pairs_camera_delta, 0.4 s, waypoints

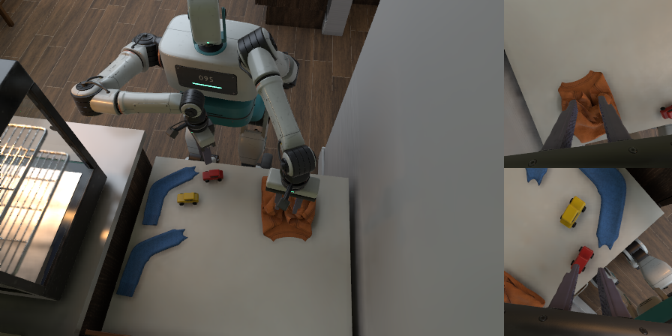R -160 -41 1144, 2 54 84, -49 -73 48, 34. L 101 112 971, -2 50 87, -97 -22 11, 40. Base. Camera 1829, 1 -50 -87

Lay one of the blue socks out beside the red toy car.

R: position x=-51 y=+12 z=+26 rotation rx=+2.2 ry=-1.8 rz=-0.6 | L: position x=+0 y=+0 z=+0 rotation rx=-0.1 ry=+0.1 rz=+0.0 | base forward=+0 left=+0 turn_left=+0.0
